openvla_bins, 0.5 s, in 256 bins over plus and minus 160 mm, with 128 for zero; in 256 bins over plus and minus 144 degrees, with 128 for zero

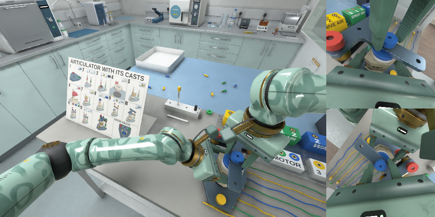R 200 129 375, 0 75 66, -58 -54 61, 41. L 192 172 419, 86 38 33, 0 67 -75, 77. Base. Head 0 42. Camera 515, 0 -74 -67

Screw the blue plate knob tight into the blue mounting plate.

128 128 128 128 86 91 94 128 128 128 128 128 128 156 128 128 128 128 128
